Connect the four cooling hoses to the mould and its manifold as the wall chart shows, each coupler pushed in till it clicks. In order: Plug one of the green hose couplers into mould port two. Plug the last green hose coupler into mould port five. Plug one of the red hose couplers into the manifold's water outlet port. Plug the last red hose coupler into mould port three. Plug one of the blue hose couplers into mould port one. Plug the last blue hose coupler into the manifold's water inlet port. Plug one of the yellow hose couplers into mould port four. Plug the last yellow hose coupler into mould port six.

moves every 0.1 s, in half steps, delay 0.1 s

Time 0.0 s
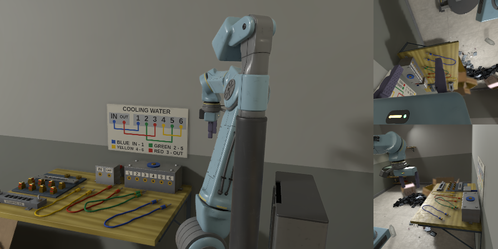C511 R526569528500600500473500404072e541520448

hold
B500497495
B500489482
B500478465
B501469449
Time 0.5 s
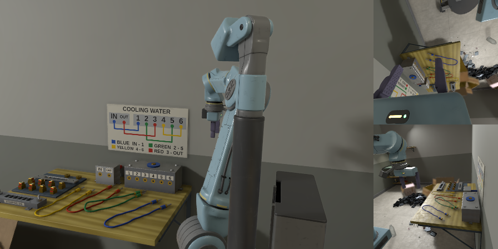C511 R531569530500600500470500405072e542520449

B502463439
B504460435
B506461438
B506467445
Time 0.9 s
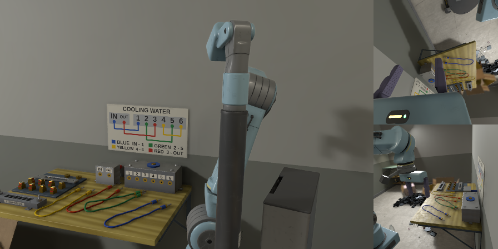C511 R553569545500600500453500412072e549520461

B506475456
B505484472
B502494489
hold
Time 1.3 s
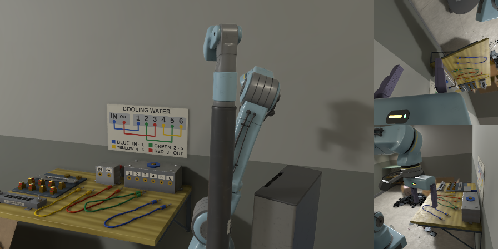C511 R567569552500600500443500418072e555520471

hold
hold
hold
hold
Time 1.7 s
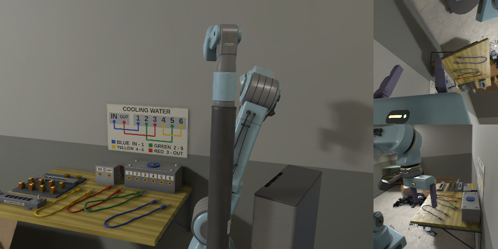C511 R567569551500600500443500418072e555520471

hold
R497502501500500500460
R488506504500498500460
R471514507499496497460
R445528514499492494465
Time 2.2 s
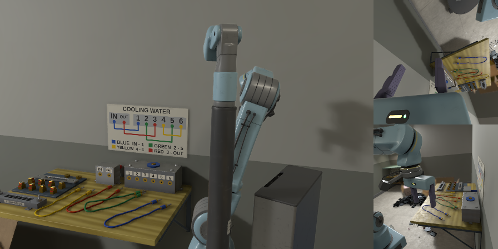C511 R566570551500600500443500418061e555520471

R422538520500488493500
R407546525501484491500
R403550527500482488500
R401550526500482486500e497506544
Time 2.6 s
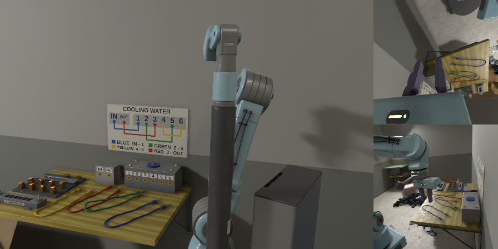C511 R550577556506600500451502413026e550519475

R404548525502480487500e530518560
R411546525502478487500e548530577
R414544525502478487500e542538592
R410544524500476486500e529546605
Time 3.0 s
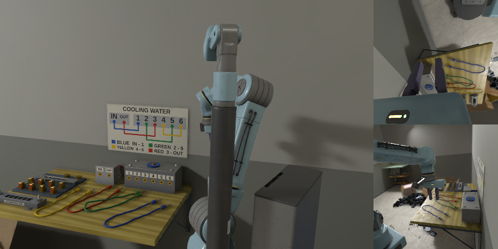C511 R530588561516599501465507406026e555523488

R412544524500476486500e503546608
R411546525500476486500e486550613
R406546527501474484500e472558618
R405548528501472484500e445550605
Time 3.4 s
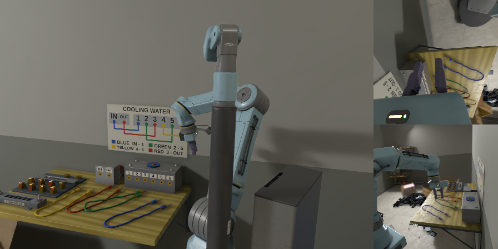C511 R510598567527596505484510402026e556533511

R403550527499472483500e418536585
R401548526500472481500e403530570
R399550529500472481500
R398552528499472483500
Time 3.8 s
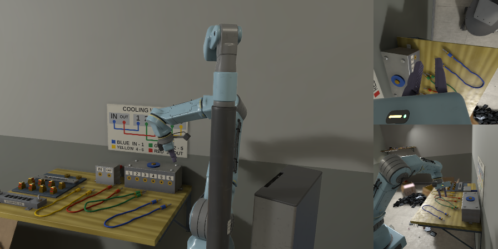C511 R489609573538592512506510401026e540542531

R398550528501472484500
R398550528501472484500
R399552529501474484500
R400556532500474486500
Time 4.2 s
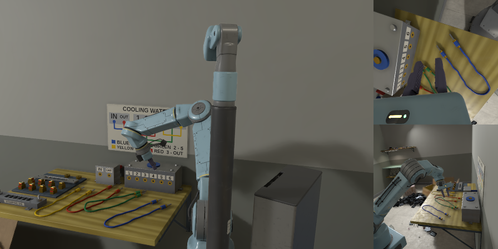C511 R467620580547586521528508404026e516551541

R403562534500476486500
R411568537500478486500e401576519
R428578541500480488500e423590526
R450584546501484491500e443590525
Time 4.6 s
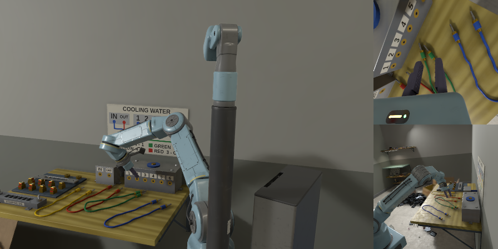C511 R446633587552580529545503411026e492566546

R484574539500488493500
R507556529501490496500
R518530519
R512514508
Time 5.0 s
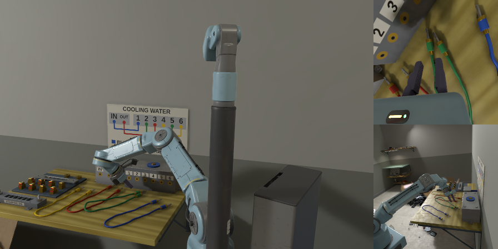C511 R440649595554576535554500416026e484580550

R503504502
hold
hold
hold
R513506513
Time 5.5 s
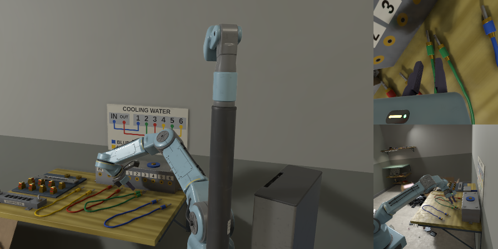C511 R442651596554577535555500416026e485581551

R525514524498498499500
R530526527
R525532521
R516532513
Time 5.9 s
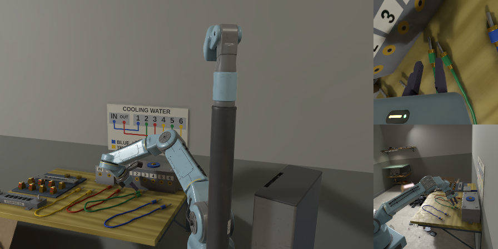C511 R446654600554577535555499417026e488583553

R507524507
R503514502
hold
hold
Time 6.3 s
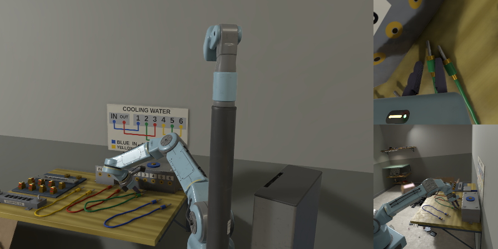C511 R448659602554577535556499417026e489586555

hold
R498500499500500500474
hold
R500500500
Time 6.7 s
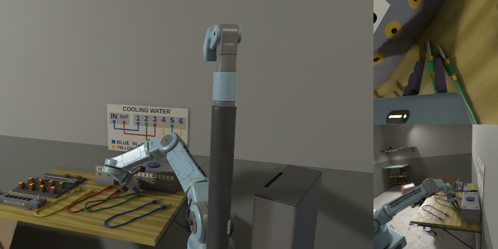C511 R448659602554577535556499417022e489586555

hold
hold
hold
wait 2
R499488497
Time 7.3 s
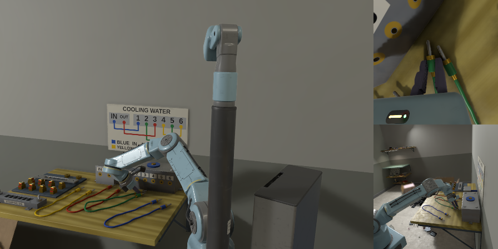C511 R448659602554577535556499417015e489586555

R499476494500498500500
R499466494502480501500
R498464496502462501500
R496468499500454500500
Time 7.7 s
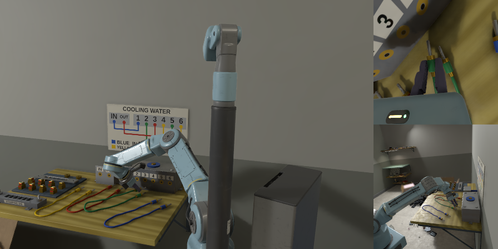C511 R448654601550577541564500423015e491582554

R492474502500450500500
R485480505500448500500e547478502
R481484507499450502500
R475490510499454502500
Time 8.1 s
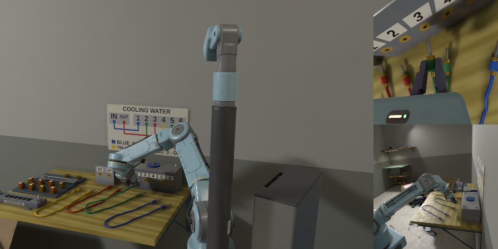C511 R445648601531577556588499452015e500575554

R472494510502462501500
R480498508502476501500
R491500506
R497500501
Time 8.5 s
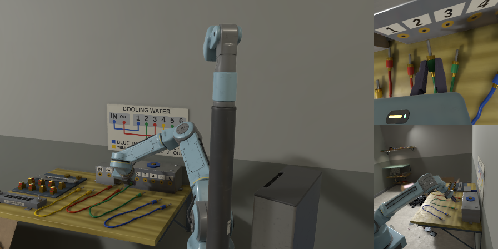C511 R441648603517577562597500474015e504574554

hold
hold
hold
R501502510
R501502517
